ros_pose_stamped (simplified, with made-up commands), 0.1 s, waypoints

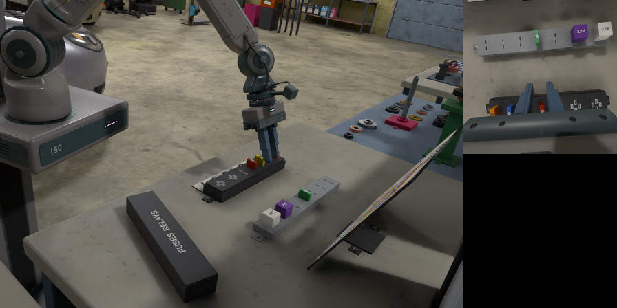R 631 148 91, 36 -11 -93, -29 -96 0, 22. Camera 826 -680 493, -30 85 -44, 91 39 12
pose: {position: {x: 0.6311, y: 0.1478, z: 0.0915}, orientation: {x: 0.971, y: -0.144, z: 0.189, w: 0.029}}
gripper: {position: 0.0215}

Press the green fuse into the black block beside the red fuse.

pose: {position: {x: 0.6811, y: 0.1318, z: 0.0882}, orientation: {x: 0.972, y: -0.144, z: 0.186, w: 0.029}}
